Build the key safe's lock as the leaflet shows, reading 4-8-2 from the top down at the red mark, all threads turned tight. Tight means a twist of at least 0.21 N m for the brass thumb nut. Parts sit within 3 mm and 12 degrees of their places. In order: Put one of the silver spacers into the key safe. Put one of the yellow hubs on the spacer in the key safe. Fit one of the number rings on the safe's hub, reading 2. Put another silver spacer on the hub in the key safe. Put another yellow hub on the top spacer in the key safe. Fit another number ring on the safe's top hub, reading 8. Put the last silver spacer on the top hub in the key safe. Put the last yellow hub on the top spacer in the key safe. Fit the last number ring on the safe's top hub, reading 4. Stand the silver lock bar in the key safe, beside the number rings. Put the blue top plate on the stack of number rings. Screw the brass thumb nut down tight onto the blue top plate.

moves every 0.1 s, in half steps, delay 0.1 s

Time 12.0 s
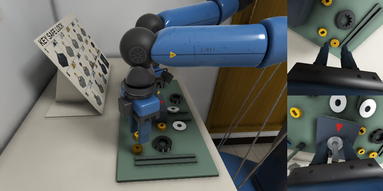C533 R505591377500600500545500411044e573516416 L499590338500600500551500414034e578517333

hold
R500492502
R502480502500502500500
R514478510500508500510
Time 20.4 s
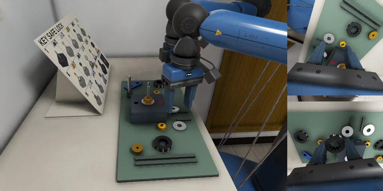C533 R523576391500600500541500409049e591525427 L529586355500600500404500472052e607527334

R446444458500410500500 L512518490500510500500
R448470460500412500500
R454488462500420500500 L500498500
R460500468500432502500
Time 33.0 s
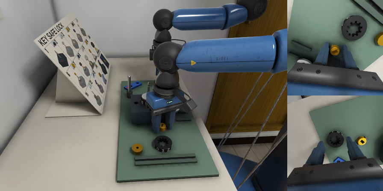C533 R519596426500600500502500400059e598526436 L517603358500600500409500459034e591522338

hold
hold
hold
hold
hold
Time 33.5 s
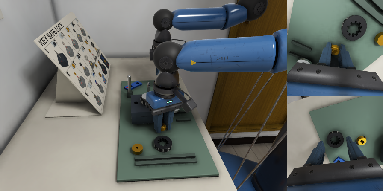C533 R519596426500600500502500400059e598526436 L517603358500600500409500459023e591522338

hold
L500490500
L500476500
L502452500
L502428500
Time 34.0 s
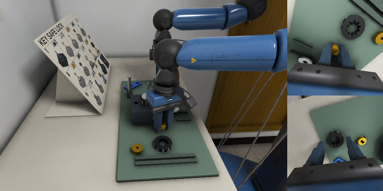C533 R519596426500600500502500400059e598526436 L517597358500600500409500459023e592523338

L498410504500498500500
L494398510500492498500
L486400526500474498500
L474412546500456500500
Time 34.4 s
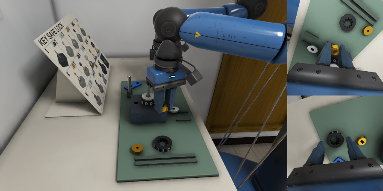C533 R519596426500600500502500400059e598526436 L515576361500600500413500450023e592523339

L464436562500442500500
L460464568500436498500
L470492556500446498500
L482512536500466500500
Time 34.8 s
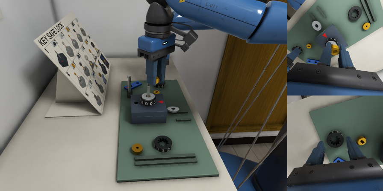C533 R519596427500600500502500400059e598526436 L508567373501600499439500421023e581517346

L492514516502482502500
L498504504
L500500500500500500500
hold
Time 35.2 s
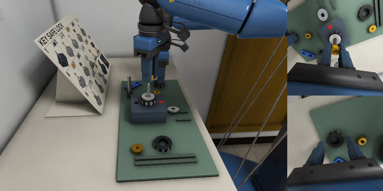C533 R519596426500600500502500400059e598526436 L506569377500600500449500414023e580517347

L500500500
hold
R500508500 L502508500
R500516500 L502518498
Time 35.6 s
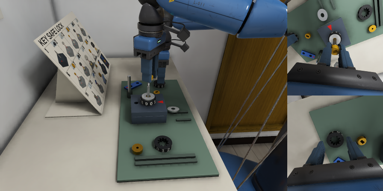C533 R519596427500600500502500400059e597526436 L506569377500600499449500414023e580517347

R500522500498500502500 L502524498
R500528500 L500528498
R500524500 L500534500
R500512500 L500540500
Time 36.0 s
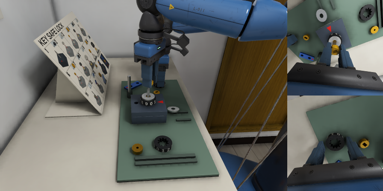C533 R519602426500600499502499400059e597526436 L506575376501600499449500414023e580517346

R500504500 L500542500
L500538500
L500522500
L500506500
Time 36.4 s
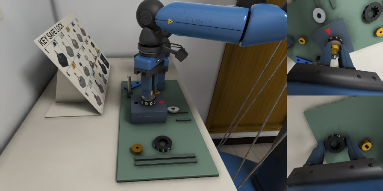C533 R519603426500600499502499400059e597526436 L506584376501600499449500414023e580517347

R500500500
hold
R500500500500500500477 L500502500500500500510
L500502500500500500509
hold
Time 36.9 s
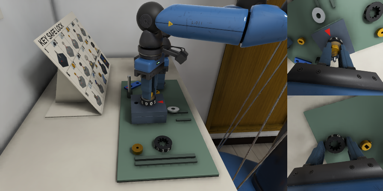C533 R519603426500600499502499400059e597526436 L506584376500600499449500414023e580517347

hold
hold
hold
L502496500
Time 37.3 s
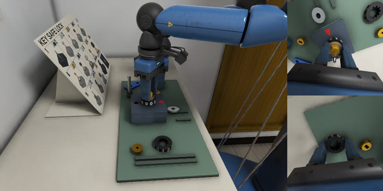C533 R519603426500600499502499400049e597526436 L506585376501600499449500414032e580517347

R500490496500498500500 L502488500
R498474492500492500500 L500478500
R494450478500476500500 L504468496
R490426460500458500500 L512460490500502500513
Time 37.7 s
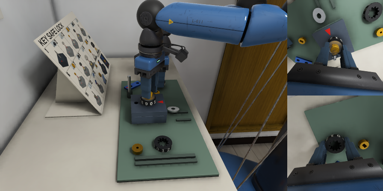C533 R518599425499600499507499400049e597526436 L506581376500600500449500414032e581517346

R484404440502438500500 L526470476500506500500
R480392426500422500500 L544486462500508500500
R478398418500414498500 L562504446500512500500
R478414416500412498500 L572516434500514500500
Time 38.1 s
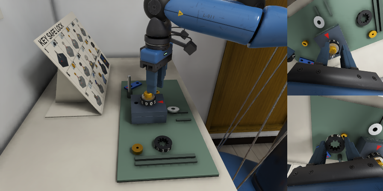C533 R515577411499600500556500417049e591525431 L514576370500600500445500417043e591522341

R478440416500412498500 L572536434500514500500
R478466418500410500500 L564552444500512500500
R478484418498412500500 L546550460500510500500
R476494420498414500500 L528536476500506500500
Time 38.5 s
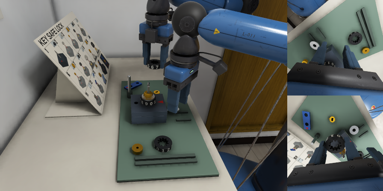C533 R509566390500600500598500479049e581521423 L530586356500600500436500423045e607526334

R480500432498424500500 L514518488
R484504446498440500500
R490510466500462500500 L500500500
R496516484500482500500
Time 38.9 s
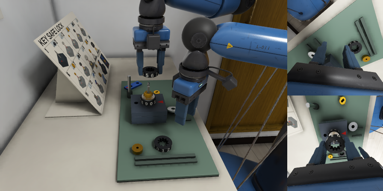C533 R506566378501600500597499523049e574517417 L531588354500600500435500424045e609527333

R500514494
hold
R500500502500500502500
hold
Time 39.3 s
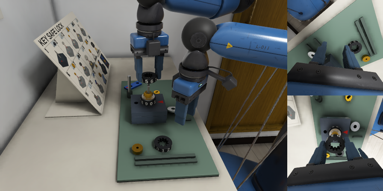C533 R505569377501600500596499528049e575517417 L531588354500600500435500424045e609527333

hold
R500508500
R500522500
R500538500
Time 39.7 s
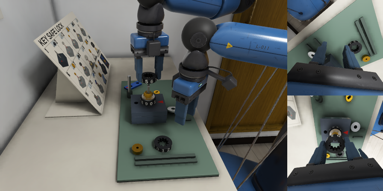C533 R505570377500600500596500528049e575517417 L531588354500600500435500424045e609527333

R502548502
R502544500
R500532500
R500526500500498500500
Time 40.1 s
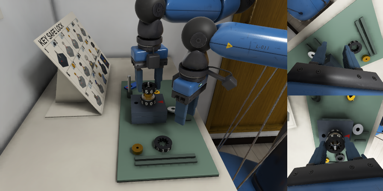C533 R505580377501600500596500528049e575517417 L531588354500600500435500424045e609527333

R500524500
R500514500
R500504500
hold
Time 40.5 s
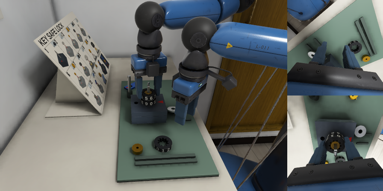C533 R505584377500600500596500529049e574517417 L531588354500600500435500424045e609527333

hold
R502500500500500500510
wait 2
R500500500
hold
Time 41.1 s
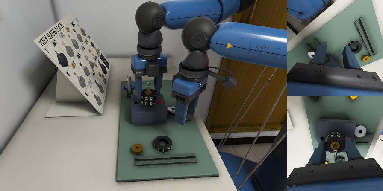C533 R505584377500600500596500529059e575517417 L531588354500600500435500424045e609527333

hold
R500492500
R500478502500502500500
R502462508500510500500
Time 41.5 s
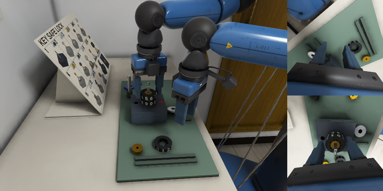C533 R505582377500600500596500528059e575517417 L531588354500600500435500424045e609527333

R504442520500526500500
R506438538500546500475
R510456556500570500500
R512478570500586498500 L500494506
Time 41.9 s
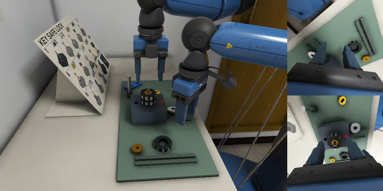C533 R507570387500600499599500485056e578519421 L531588354500600500435500424045e609527333

R512492576500594498500 L500482518
R514500578502596500500 L496464538
R514502578502596500500 L494442566
R512510578500598500500 L494438588
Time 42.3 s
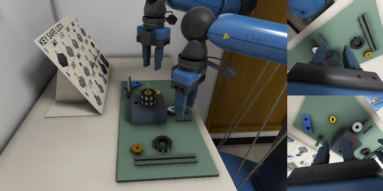C533 R510569402500600499570500428034e585523428 L531580363500600500435500424045e606526335

R512528578500598500500 L492456600
R512550576502594500500 L494486592
R512574570502588500500 L496524566496500498500
R512578558500574500500 L498558536488500498500
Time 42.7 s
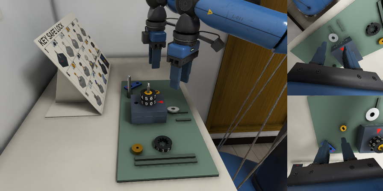C533 R512580419500600500504500400034e591525434 L529577382500600498435499424045e598524343

R508558540500550500500 L500578510476500498500
R504536522500530500500 L500576496470500498500
R502514508 L500554492476500498500
L500530494484502498500
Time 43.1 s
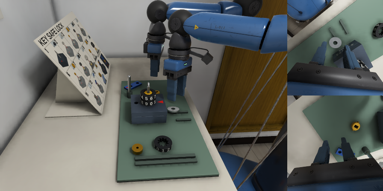C533 R513590425500600499478499402034e593525435 L529593383502597478435485426045e592521350

R500498500 L502512498492502500500
hold
hold
hold
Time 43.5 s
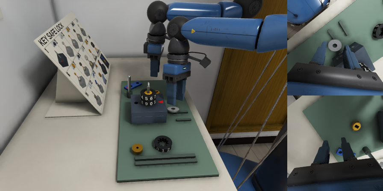C533 R513589425500600500479500402034e593525435 L530594383502597475434483427045e591521351

hold
L498510498
R500500500 L498520496500498500500
L500526494
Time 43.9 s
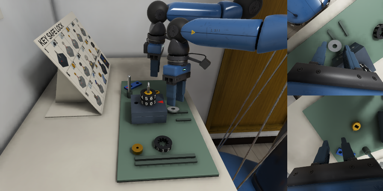C533 R513589425500600500479500402034e593525435 L529597382502597475435483426045e591520351

L500528492
L500522494
L500512496
hold
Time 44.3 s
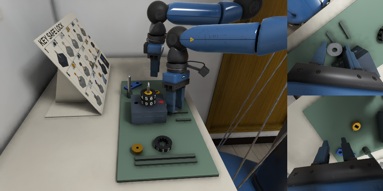C533 R513589425500600500479500402034e593525435 L529601381502597475435483426045e590520351

hold
hold
L500500500500500500483
hold
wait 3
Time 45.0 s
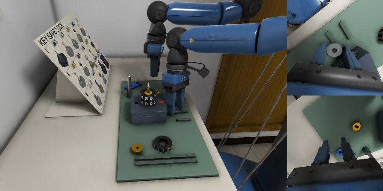C533 R513589425500600500479500402034e593525435 L529601381502597475435483426041e590520351

hold
L502490500502500500500
L502474500
L498448502508500500500
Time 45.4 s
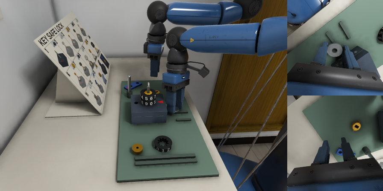C533 R513589425500600500479499402034e593525435 L529600381502597476435483426040e591521350

L498418504518500502500
L484396502526500502500
L462386494528500502500
L436398486522500502500
